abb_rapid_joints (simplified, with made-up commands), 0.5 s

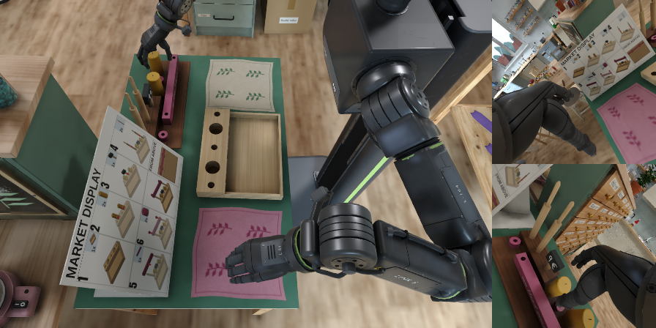R joints 86 50 -97 94 69 -47 30, 598 -196 937, -1 0 -100, 92 39 -1, 61, tips 13 4 105, 20 76 106, 5 79 105, -8 34 55, -18 33 50. L joints -56 65 83 127 85 -81 13, 344 453 1085, 0 0 -100, -100 0 0, 81, tips 13 10 103, 18 -89 104, 3 -90 105, -11 -90 102, -24 -88 86. Torso joints 729. Base. Camera 397 559 1644, -6 -47 -88, -100 6 4
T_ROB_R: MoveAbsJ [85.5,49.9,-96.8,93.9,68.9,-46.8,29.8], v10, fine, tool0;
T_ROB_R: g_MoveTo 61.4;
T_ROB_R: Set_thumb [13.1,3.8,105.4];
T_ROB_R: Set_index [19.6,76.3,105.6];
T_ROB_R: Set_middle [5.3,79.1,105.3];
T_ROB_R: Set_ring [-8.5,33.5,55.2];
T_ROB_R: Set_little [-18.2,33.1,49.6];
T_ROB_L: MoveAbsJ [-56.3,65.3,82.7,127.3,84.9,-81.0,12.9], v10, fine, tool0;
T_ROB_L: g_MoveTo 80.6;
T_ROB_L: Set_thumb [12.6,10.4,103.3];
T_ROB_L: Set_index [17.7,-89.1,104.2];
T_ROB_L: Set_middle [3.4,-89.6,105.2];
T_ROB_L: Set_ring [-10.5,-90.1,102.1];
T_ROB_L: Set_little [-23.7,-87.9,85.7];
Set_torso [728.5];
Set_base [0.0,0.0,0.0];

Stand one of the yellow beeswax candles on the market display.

T_ROB_R: MoveAbsJ [80.6,43.7,-98.7,78.8,73.4,-38.1,20.7], v150, fine, tool0;
T_ROB_R: g_MoveTo 68.0;
T_ROB_R: Set_thumb [13.1,-1.2,104.4];
T_ROB_R: Set_index [19.6,79.3,105.6];
T_ROB_R: Set_middle [5.3,80.2,105.3];
T_ROB_R: Set_ring [-8.4,34.3,55.6];
T_ROB_R: Set_little [-18.0,33.2,50.3];
T_ROB_L: MoveAbsJ [-56.3,65.3,82.9,127.3,85.0,-81.2,12.9], v10, fine, tool0;
Set_torso [727.6];
